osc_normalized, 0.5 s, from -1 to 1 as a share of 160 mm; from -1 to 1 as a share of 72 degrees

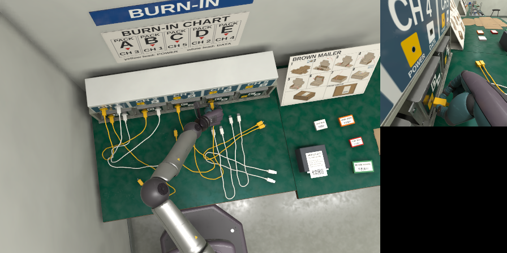R 725 -142 65, 61 -3 -79, -8 -100 -3, 3, tips 15 34 124, 16 59 125, 6 45 62, -10 43 56, -22 41 51. Base. Camera 363 34 1581, 18 -4 -98, -17 -99 0

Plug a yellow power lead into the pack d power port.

[0.033, 0.020, 0.001, 0.032, 0.002, -0.037, 0.99, 0.008, 0.102, -0.052, 0.027, -0.093, -0.060, 0.000, 0.000, 0.007, -0.006, -0.001, 0.001, 0.000, 0.000, 0.000, 0.000, 0.000, 0.000]
